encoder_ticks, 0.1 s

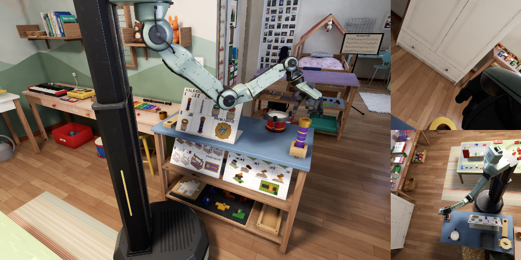R joints -6 41 78 -26 -91 39, 803 -7 242, 0 0 -100, 76 -65 0, 76, tips 19 -4 149, 25 117 151, 6 65 129, -13 49 79. Torso joints 650. Base. Camera 109 -903 665, 12 88 -46, 99 -15 -2
1984,2512,2939,1751,1012,2496,76,19,-4,149,25,117,151,6,65,129,-13,49,79,650,0,0,2048

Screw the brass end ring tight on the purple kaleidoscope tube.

1984,2512,2939,1751,1012,2496,115,19,-13,147,31,124,150,8,119,150,-13,49,79,650,0,0,2048
